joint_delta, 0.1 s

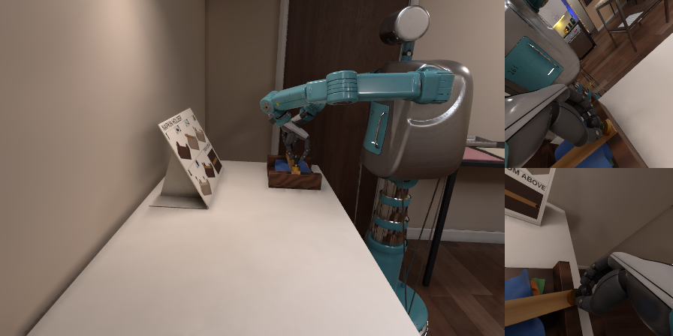R joints 82 23 -92 112 47 -113 129, 450 -117 123, 0 0 -100, 71 -70 1, 22, tips 15 27 124, 26 63 125, 7 65 126. L joints 94 14 -106 63 123 -100 -132, 448 118 124, 0 0 -100, 100 1 0, 22, tips 15 -27 124, 25 -64 125, 6 -64 125. Torso joints 346. Base. Camera 602 1277 436, 1 -95 -30, -100 -2 4

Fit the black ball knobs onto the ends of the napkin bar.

R500502499501499501499503t500499500i500503500m500503500 L499499499499500500500502t500501500i500499500m500499500
